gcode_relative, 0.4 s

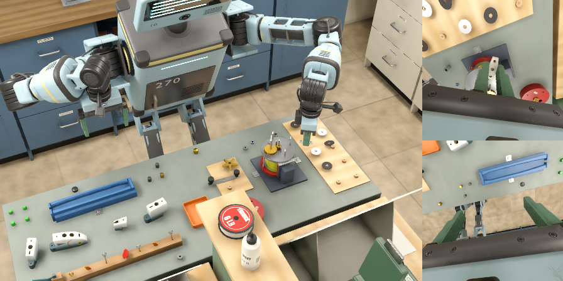R 374 -332 288, 0 -1 -100, -1 -100 1, 110. L 550 271 148, 1 0 -100, 84 -55 1, 15. Base. Camera 1603 -481 1424, -65 26 -71, 39 92 -2

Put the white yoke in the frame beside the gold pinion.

T2 G91 G1 X-36.7 Y-54.9 Z16.7 A0.1 B0.1 C-39.5 S0.2
